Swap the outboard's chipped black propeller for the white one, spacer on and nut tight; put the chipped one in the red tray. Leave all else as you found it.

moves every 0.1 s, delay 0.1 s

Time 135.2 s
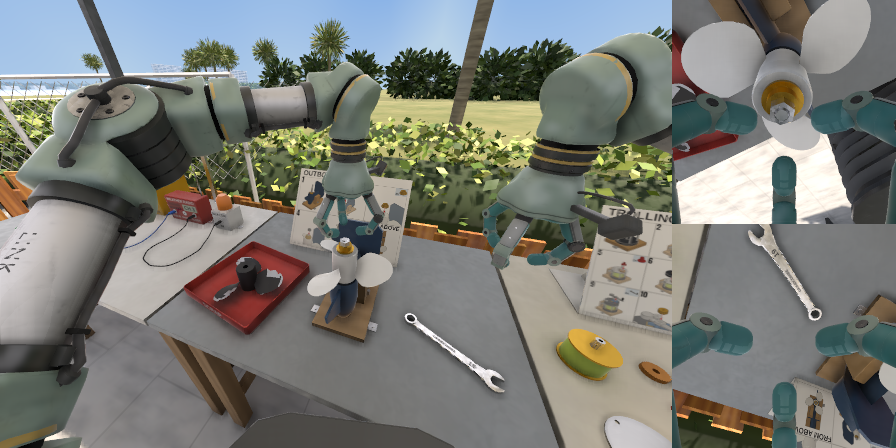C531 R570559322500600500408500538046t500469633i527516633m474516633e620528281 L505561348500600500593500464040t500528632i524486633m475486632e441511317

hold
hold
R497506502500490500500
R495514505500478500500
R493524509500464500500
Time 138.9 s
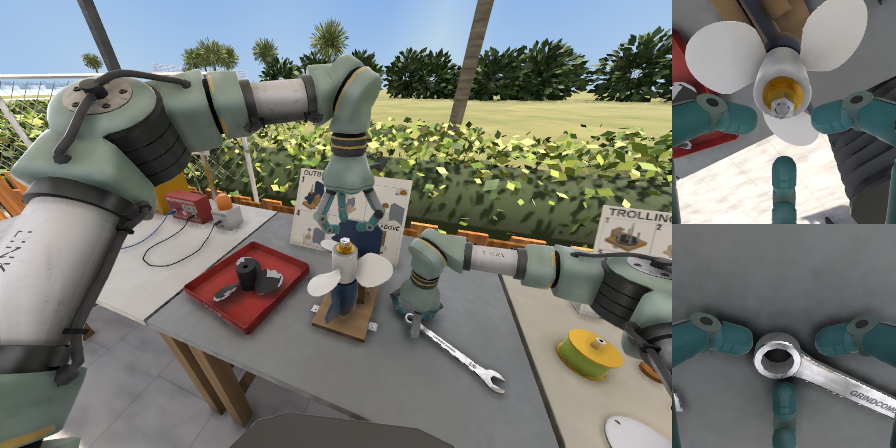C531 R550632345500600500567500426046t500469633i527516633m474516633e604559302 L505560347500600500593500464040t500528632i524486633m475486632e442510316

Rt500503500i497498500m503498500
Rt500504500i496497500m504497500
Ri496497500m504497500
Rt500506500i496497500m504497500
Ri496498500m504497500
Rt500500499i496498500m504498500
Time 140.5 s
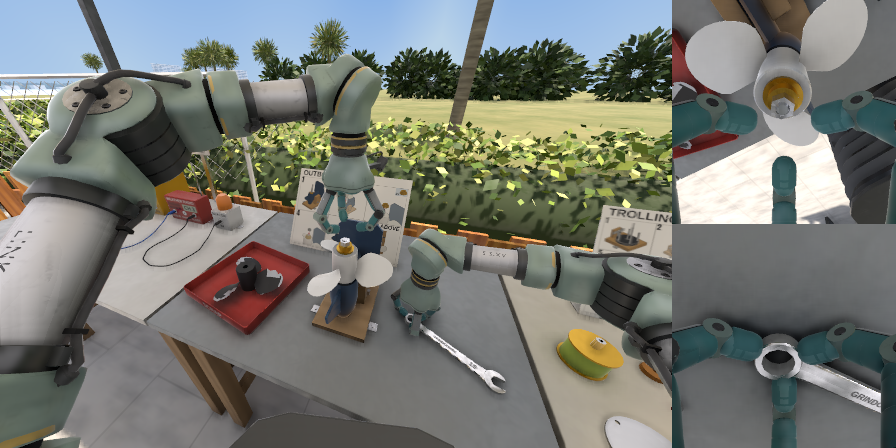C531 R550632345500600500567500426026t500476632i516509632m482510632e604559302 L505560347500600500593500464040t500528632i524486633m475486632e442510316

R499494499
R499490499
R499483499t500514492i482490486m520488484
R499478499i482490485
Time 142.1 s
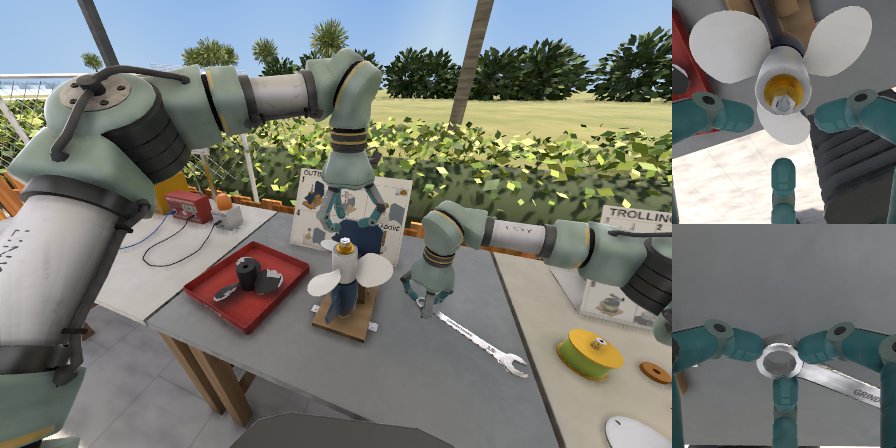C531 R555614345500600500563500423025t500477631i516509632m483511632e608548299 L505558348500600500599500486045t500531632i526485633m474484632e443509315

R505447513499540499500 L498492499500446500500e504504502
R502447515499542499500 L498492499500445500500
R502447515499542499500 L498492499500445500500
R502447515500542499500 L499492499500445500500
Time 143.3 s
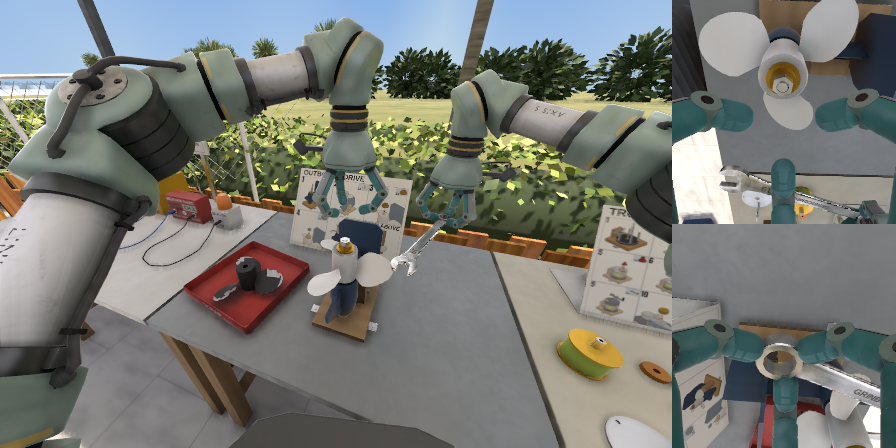C531 R561563361500600499427500432025t500477631i516509632m483511632e592521300 L505550348500600500471500596046t500531632i526485633m473484632e444508314

R503492513500538500500 L499493499500453500500
R501509508500527500500 L500494498500461500500
R500523504500515500500 L499495498500469500500
R500522500 L499496499500481500500
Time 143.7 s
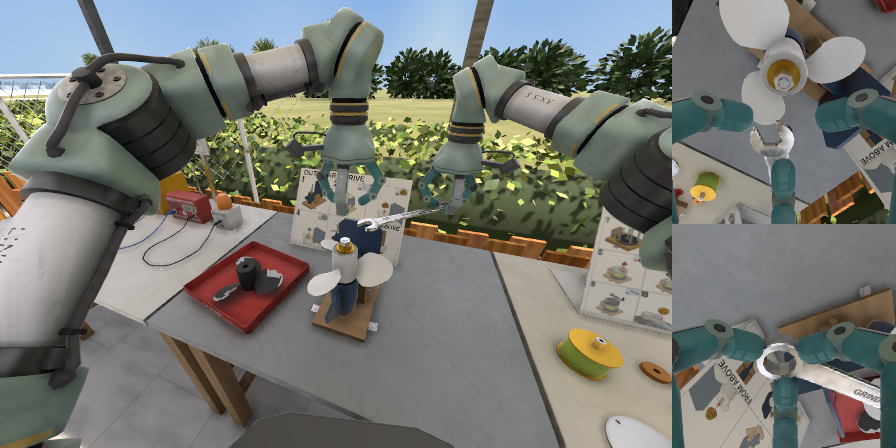C531 R562560366500600499404500472025t500477631i516509632m483511632e586519303 L505548348500600500423500563046t500531632i526485633m473484632e445508314

L500498499500491500500
R499501498
R499499498501499501500
L498499498
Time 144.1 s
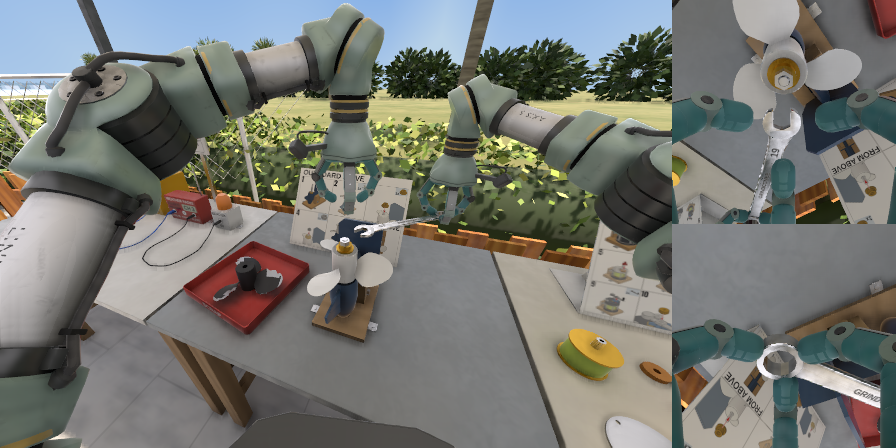C531 R562566366501600499403501477025t500477631i516509632m483511632e588523303 L505548348500600500413500549046t500531632i526485633m473484632e445508314

R499498498
hold
R498499498500501501500
R495502495502501501500i475489479m525484476
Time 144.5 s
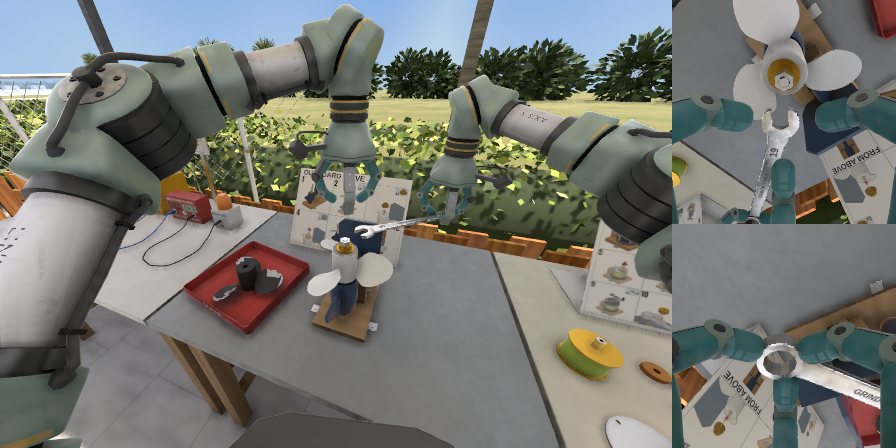C531 R562566366500600500403500476025t500477631i516509632m483511632e589524303 L504548348500600500413500549046t500531632i526485633m473484632e445508314

R491505492504502502500
R488505491
R488502491
R491499494
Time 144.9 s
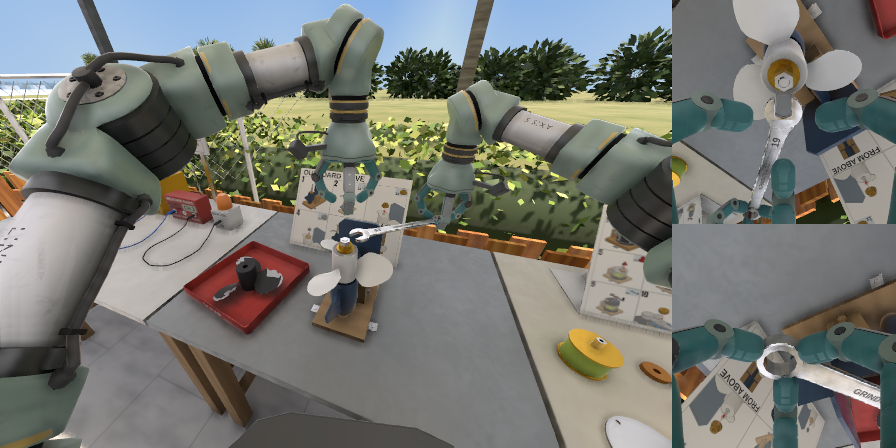C531 R559568365499600504402500478025t500477631i516509632m483511632e593526302 L504548348500600500413500549046t500531632i526485633m473484632e445508314

hold
hold
hold
hold
R499498498
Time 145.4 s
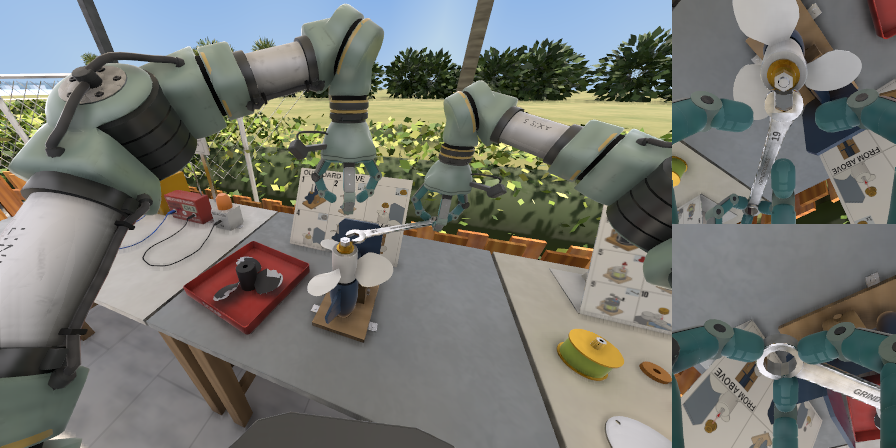C531 R557568364499600504402500478025t500477631i516509632m483511632e593526302 L504548348500600500413500549046t500531632i526485633m473484632e445508314

R497497497
R496497496
R495497495
R495497495
R495498496
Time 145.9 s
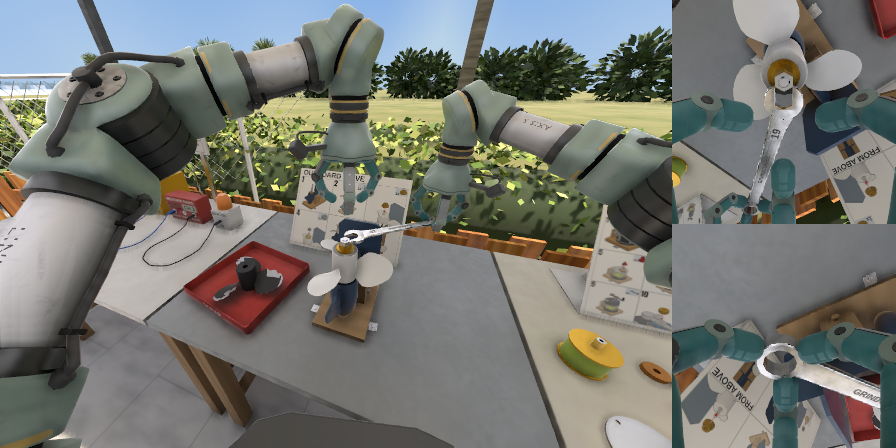C531 R556568363499600504402500478025t500477631i516509632m483511632e593526302 L504548348500600500413500549046t500531632i526485633m473484632e445508314

R496498497
hold
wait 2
R496499497
R493499495
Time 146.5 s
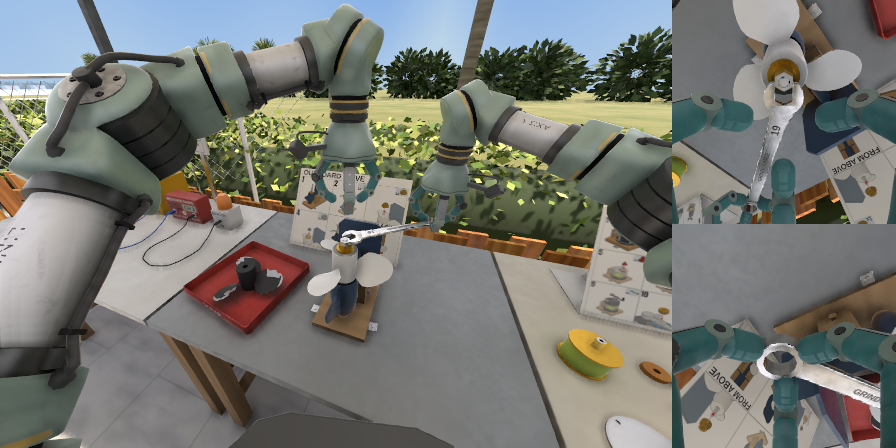C531 R555568362499600504402500478025t500477631i516509632m483511632e593526302 L504548348500600500413500549046t500531632i526485633m473484632e445508314

R490500494
R490500494
hold
R496498495500501501500
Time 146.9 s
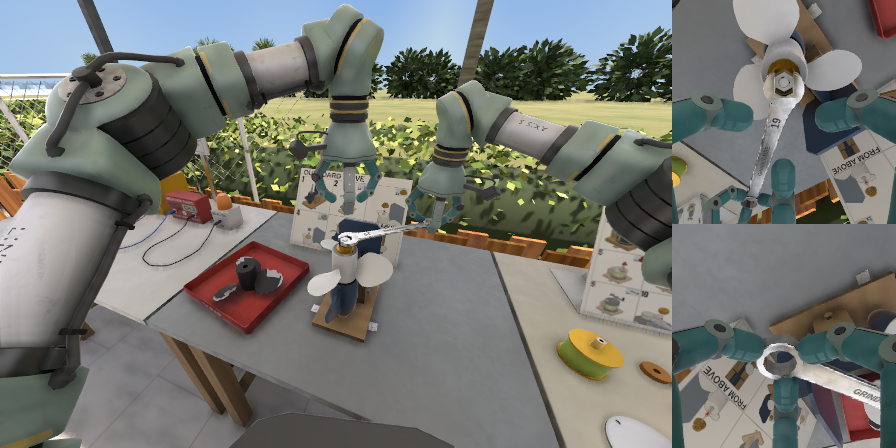C531 R553568361499600504402500478025t500477631i516509632m483511632e593526303 L504548348500600500413500549046t500531632i526485633m473484632e445508314

R500498486500507501500
R503498475500513501500
R503498466500518500500
R502498463500520500500
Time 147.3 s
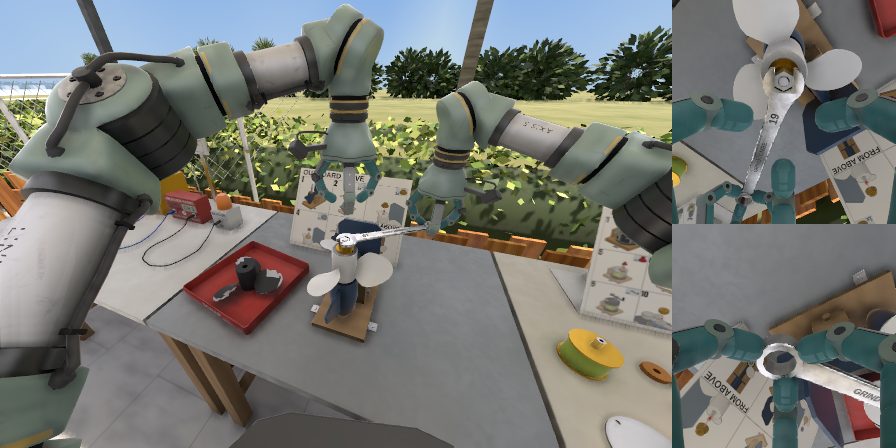C531 R553568357499600504401500485025t500477631i516509632m483511632e596527301 L504548348500600500413500549046t500531632i526485633m473484632e445508314

R499498463500520500500e519510492
R497498463499520501500i475490479m525484475 Le503504503
R495498463499520501500
R493498463499520501500
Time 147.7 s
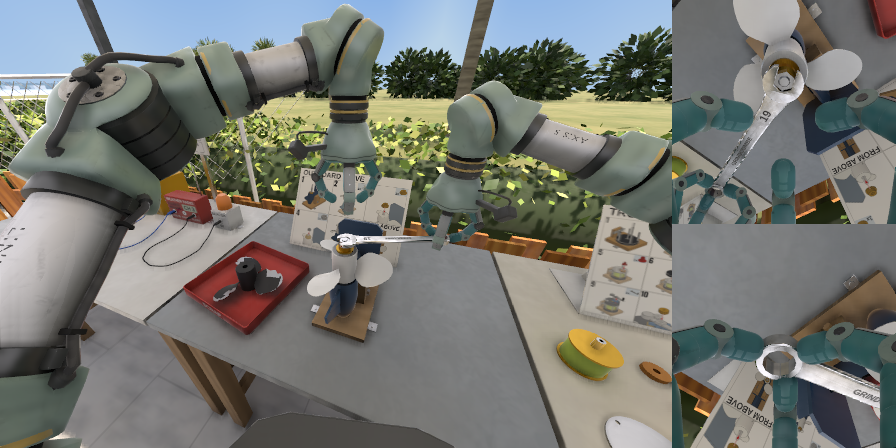C531 R554568345501600505400500509025t500477632i516509632m483511633e603529297 L504548348500600500413500549046t500531632i526485633m473484632e445508314

R493498469499517501500
R493497476499512501500
R495498485499507501500
hold
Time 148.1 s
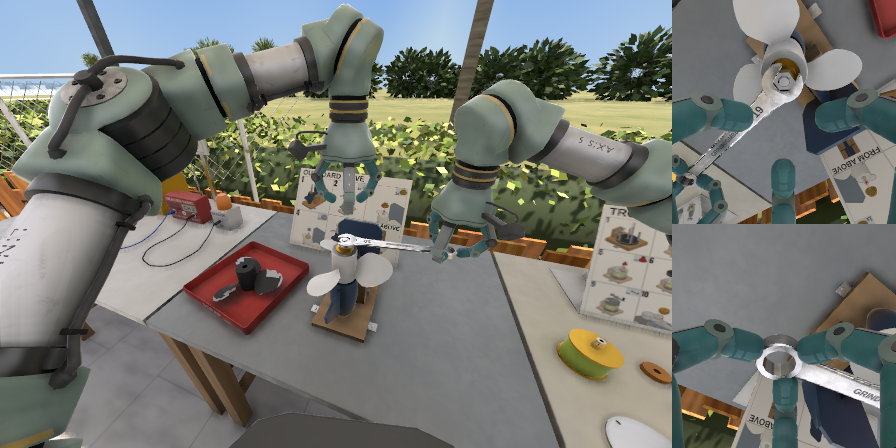C531 R552568335501600504404500529025t500477632i516509632m483511633e607531295 L504548348500600500413500549046t500531632i526485633m473484632e444508314

R497498493499501500500
hold
hold
R501498501497496501500i476492480m526484474
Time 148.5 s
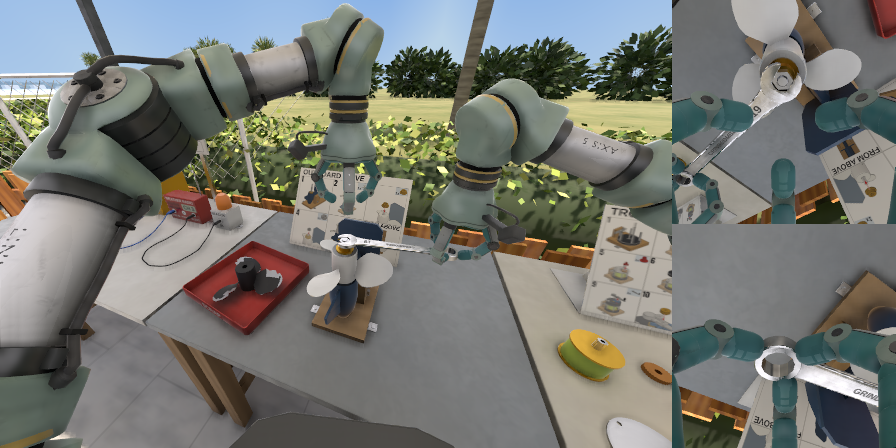C531 R552568334501600505405500531025t500477632i515509632m482511633e607531294 L504548347500600500413500549046t500531632i526485633m473484632e444508314

R505498507495493502500
R511497508495493502500
R516497506 L497499498
R521496503 L487500497
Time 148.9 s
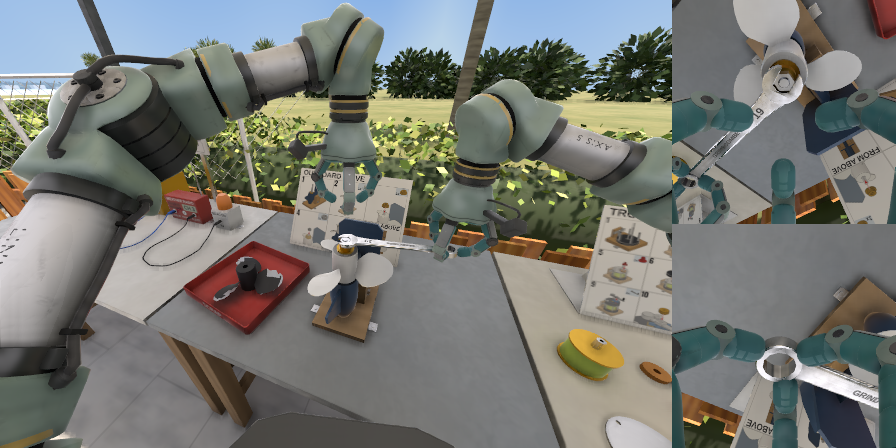C531 R554568337500600500403500526025t500478632i514510632m481512633e607531295 L504548347500600500413500549046t500531632i526485633m473484632e445508314

R522492501 L474500495
R519482500 L458499492
R512472500501498500500 L445498490
R504471500501490500500 L436499488
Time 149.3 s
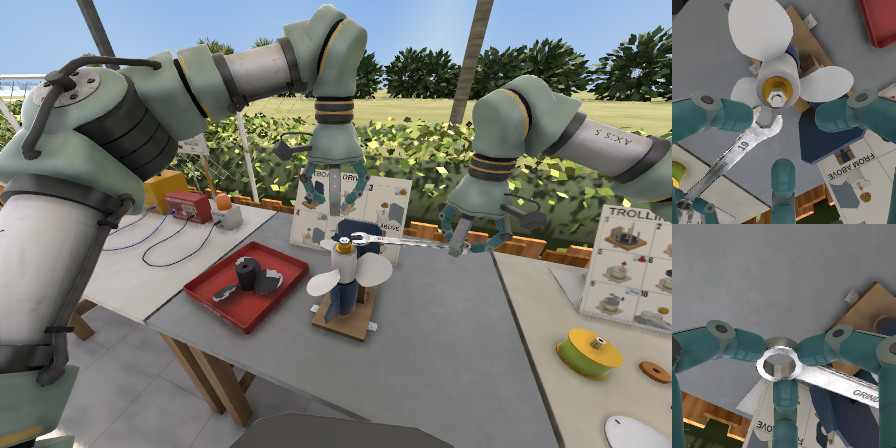C531 R561566338499600499403500525025t500478632i514510632m481512633e609529292 L497548346500600500413500549046t500531632i526485633m473484632e436508314

R498478499501480500500 L432499487
R496491499500471500500 L432500487
R496502499500467500500 L433500488
R496510499500465501500 L433500488
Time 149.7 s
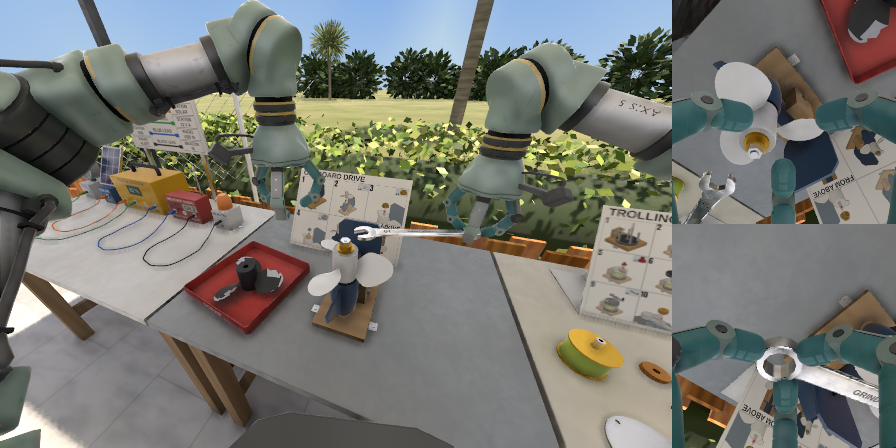C531 R562559338500600500400500505025t500478632i514510632m481512633e609522290 L474548343501600501413500549046t500531632i526485633m473484632e415509309

R495514499500464501500 L434500488
R495518499500464501500 L436499488
R495522498501464501500 L441499488
R496526498501465501500 L450499490
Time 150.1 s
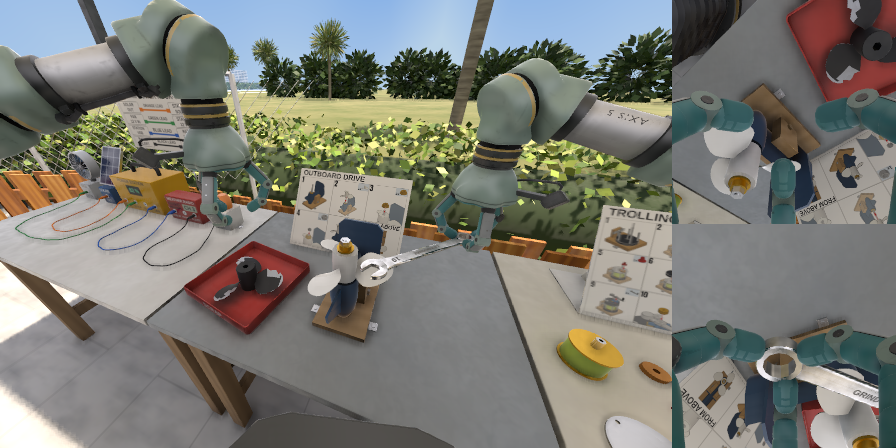C531 R560563338500600500408500462025t500478632i514510632m481512633e609524291 L451548339501600500413500549046t500531632i526485633m473484632e396512300

R496529499500465501500 L461499492
R496530499500465500500 L477499495
R496531499500464500500 L490499497
R496531499500464501500
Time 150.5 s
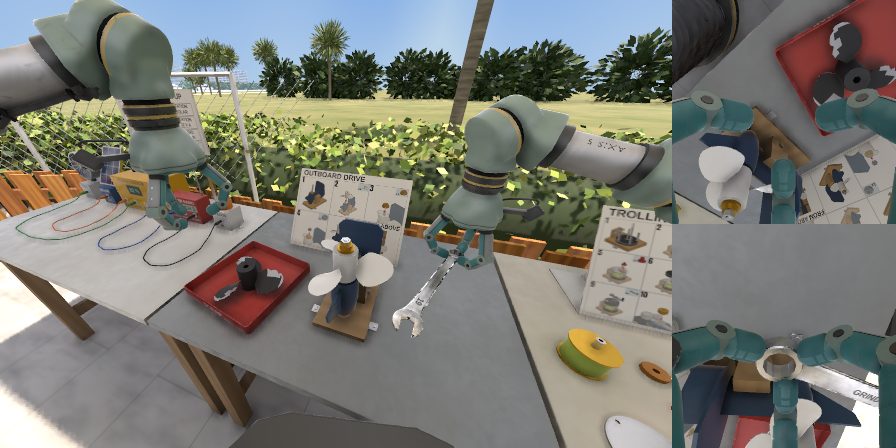C531 R559574338500600500432500426025t500478632i514510632m481512633e611529292 L436549337501600500413501549046t500531632i526485633m473484632e386513292

R496531499500465501500
R496531498500465501500
R496530498500465500500
R496530498500464500500
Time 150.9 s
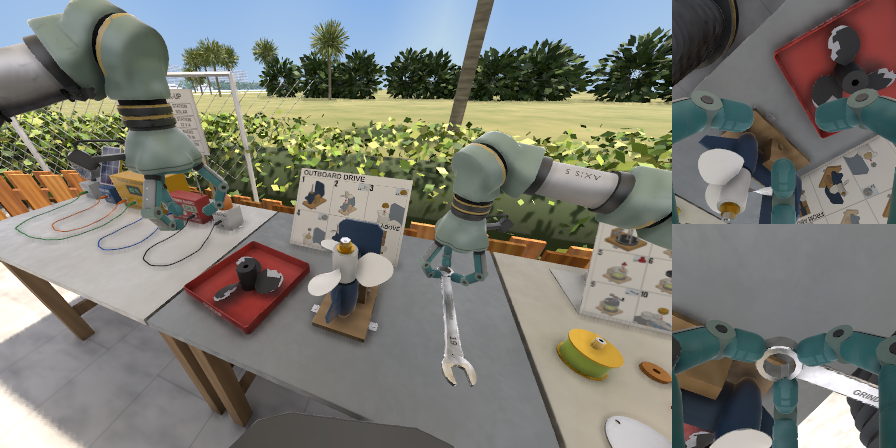C531 R557585338500600501470500405025t500478632i514510632m481512633e611534293 L435548337500600500413500549046t500531632i526485633m473484632e386513291

R496530499500465500500
R495531499499465500500
R495530499499465500500
R495530499499464500500
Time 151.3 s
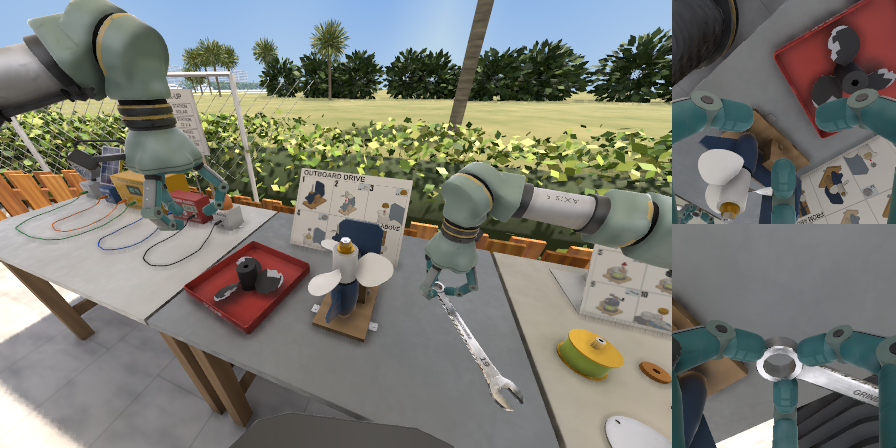C531 R556597338500600501514501401025t500478632i514510632m481512633e612539295 L435548337500600500413500549046t500531632i526485633m473484632e386513291

R496530499500464500500
R496531498500464500500
R496531498500465500500
R496530499500465500500
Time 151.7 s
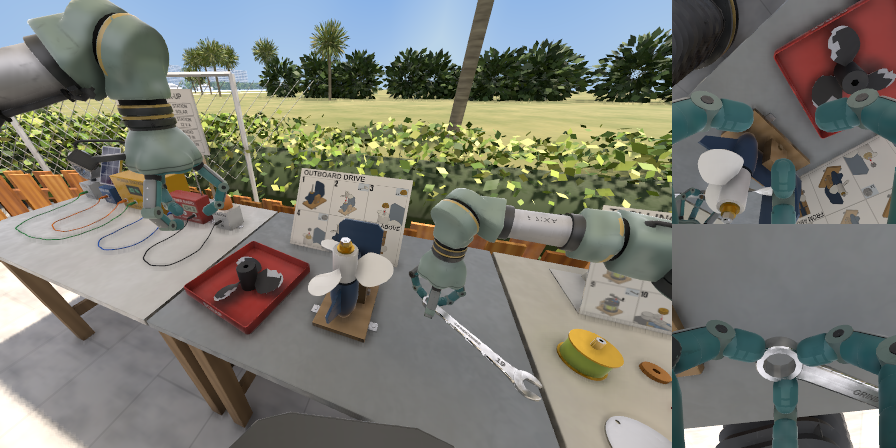C531 R554608338500600500555500417025t500478632i514510632m481512633e611544296 L435549337500600500413500549046t500531632i526485633m473484632e386513291

R495530499500465500500
R496528499500466500500
R496527499500470500500
R498526499500480500500
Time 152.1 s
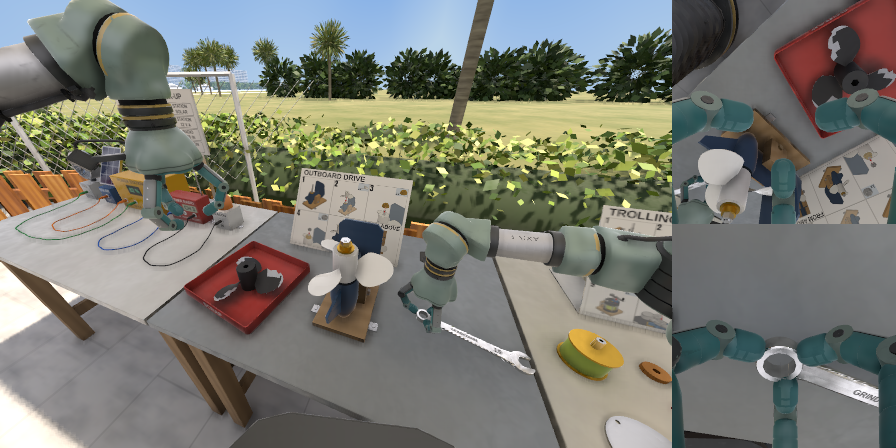C531 R552620338499600500585500447025t500478632i514510632m481512633e610549298 L435549337500600500413500549046t500531632i526485633m473484632e386513291

R499525499500489500500
R500522499
R500517499
R500510498
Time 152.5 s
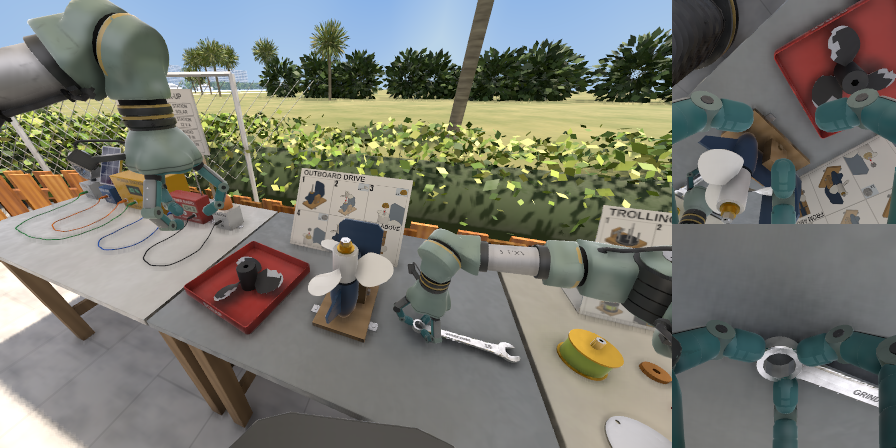C531 R552629338499600500593501464025t500478632i514510632m481512633e609554299 L435549337500600500413500549046t500531632i526485633m473484632e386513291

R500503498500500499500
hold
hold
hold
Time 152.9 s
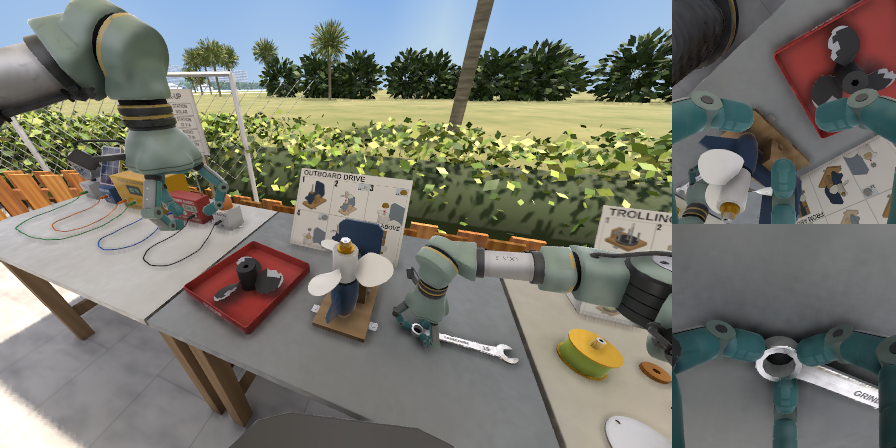C531 R552632338500600500594500465025t500478632i514510632m481512632e608556300 L435549337500600500413500549046t500531632i526485633m473484632e386513291

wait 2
R501498500
L502499498
hold
R501499499
L501498499
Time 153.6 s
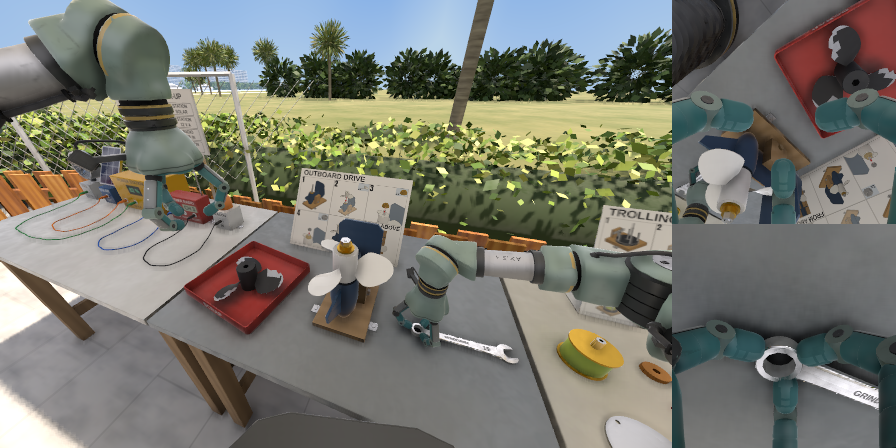C531 R552632338500600500593500464025t500478632i514510632m481512632e608556300 L435549336500600500413500549046t500531632i526485633m473484632e386513291

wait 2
Rt500509494i487495491m516490489
Rt500500499i499500500m501500500
Rt500498500i501501500m499501500
Rt500497500i502502500m498502500
Rt500496500i503502500m497502500
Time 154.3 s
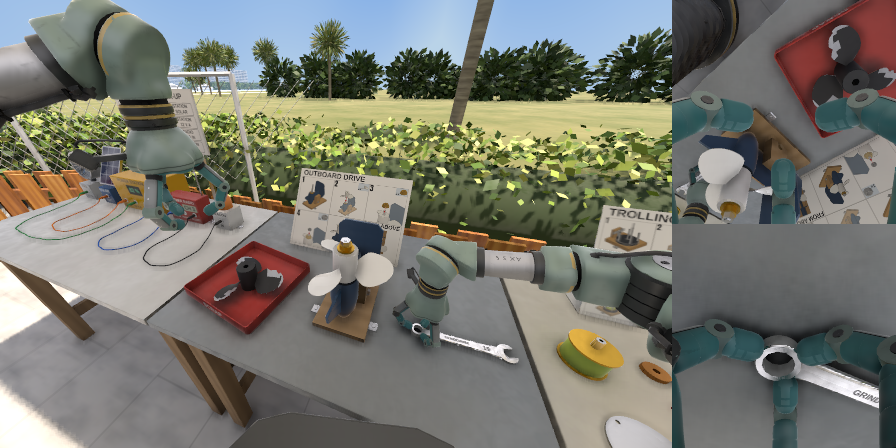C531 R552632338500600500593500464027t500476632i515510633m481512633e608556300 L435548337500600500413500549046t500531632i526485633m473484632e386513291

Rt500493500i510505500m493503500
Ri510505500m493503500
Rm495502500
Ri504501500m498500500
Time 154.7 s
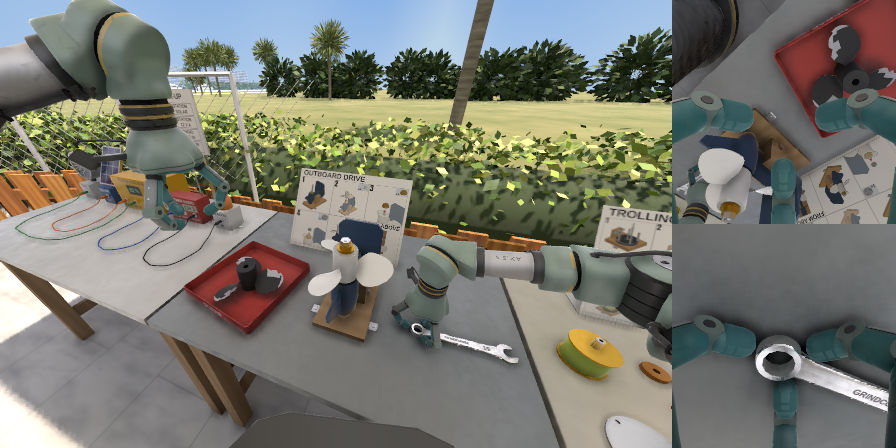C531 R552632338500600500593500465041t500470632i522514633m475515633e608556300 L435548337500600500413500549046t500531632i526485633m473484632e386513292

Ri502500500
hold
hold
R500487499
R501474499t500498503i505502504m496502504
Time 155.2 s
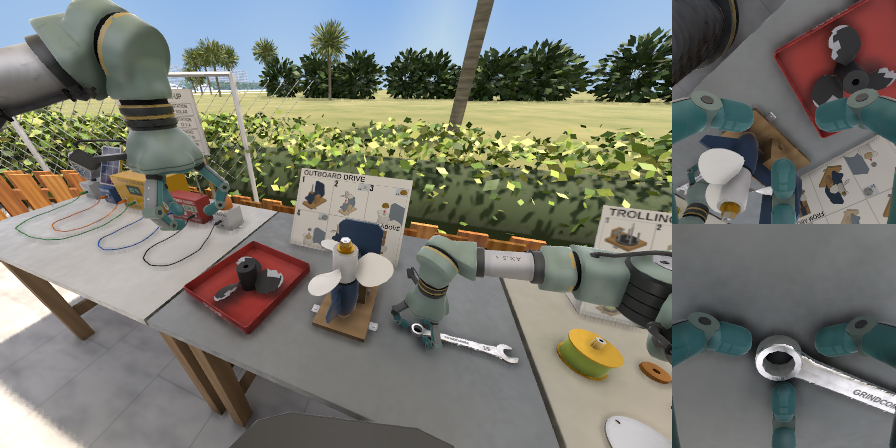C531 R552632338500600500593500465046t500468632i526516633m473515633e608556300 L435548337500600500413500549046t500531632i526485633m473484632e386513292

R504458498t500494507i506503507m494504507
R507451497t500495506i506503506
R511445497m497502503
R514443496
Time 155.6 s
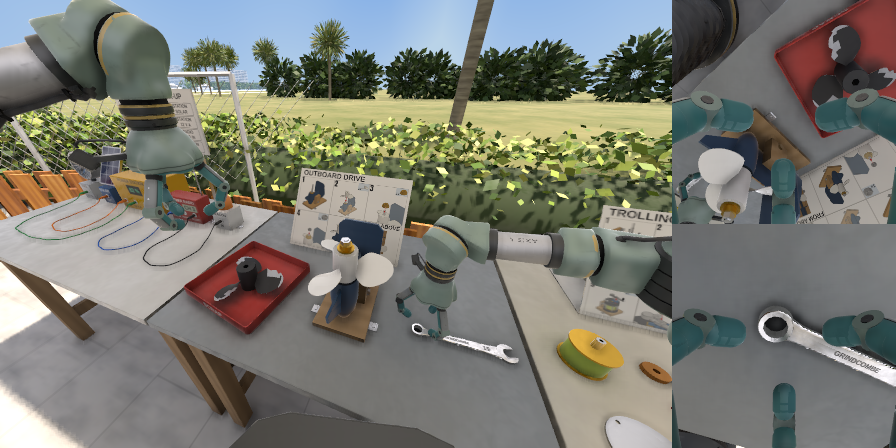C531 R553618338500600500594500465059t500463638i533519639m467519639e610548298 L435548336500600500413500549046t500531632i526485633m473484632e386513292

R515445496
R515449496
R513456496
R510464497t500499501
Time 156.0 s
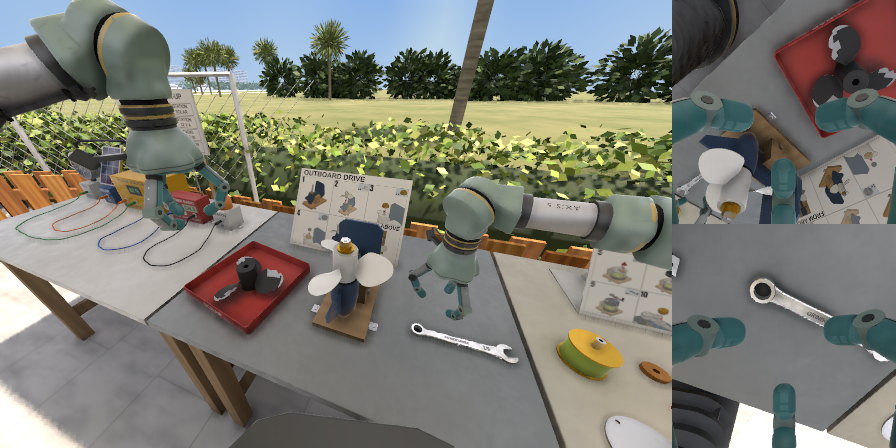C531 R558599337500600500594500465059t500463639i533519639m467519639e613537293 L435548337500600500413500549046t500531632i526485633m473484632e386513292

R506478498
hold
R501497499
hold
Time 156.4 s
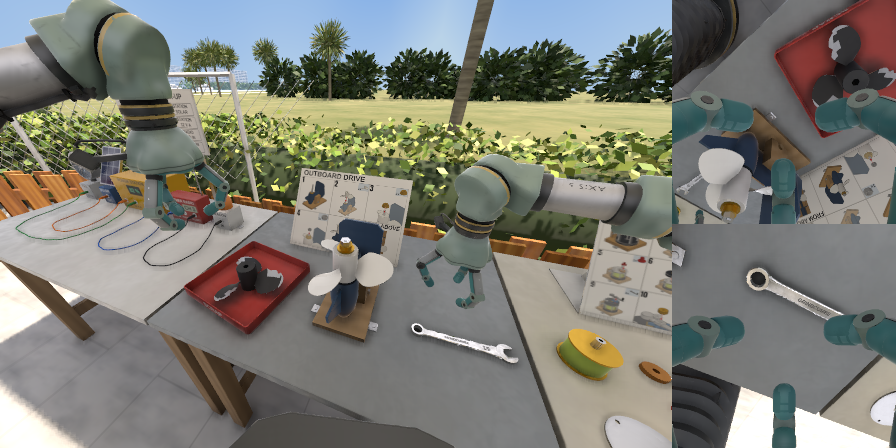C531 R560592337500600500594500465060t500462640i533519639m467519639e614532290 L435548337500600500413500549046t500531632i526485633m473484632e386513292

hold
hold
hold
hold
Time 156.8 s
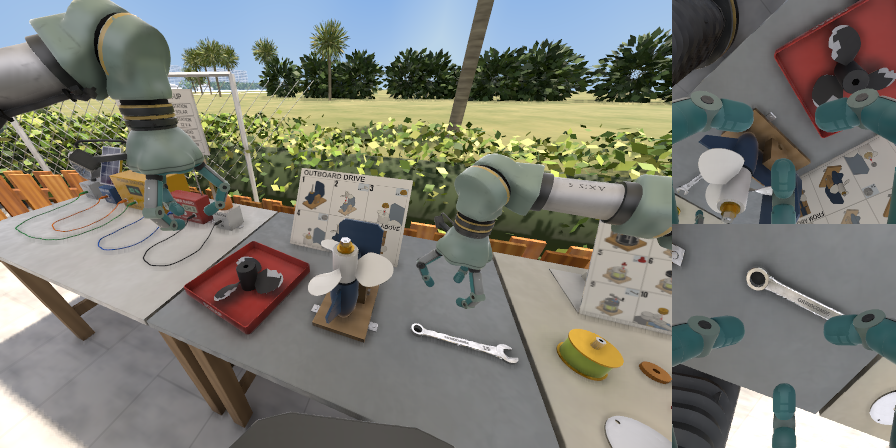C531 R560592337500600500594500465060t500462640i533519639m467519639e614532290 L435548337500600500413500549046t500531632i526485633m473484632e386513292

hold
hold
hold
hold
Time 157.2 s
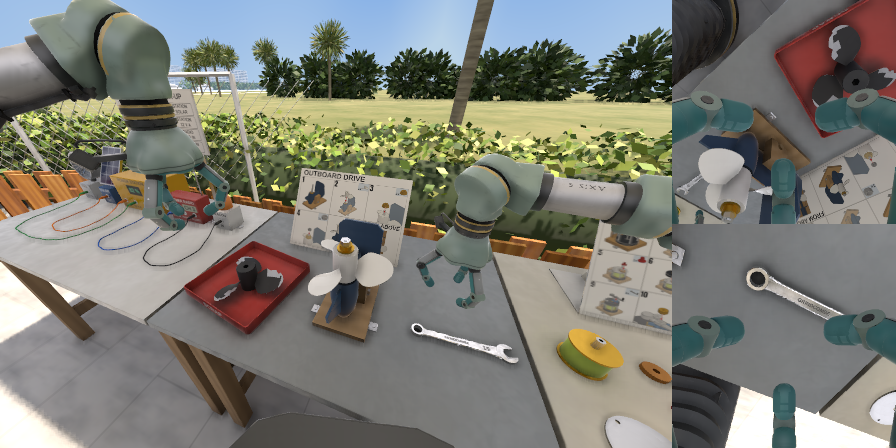C531 R560592337500600500594500465060t500462640i533519639m467519639e614532290 L435548337500600500413500549046t500531632i526485633m473484632e386513292

done
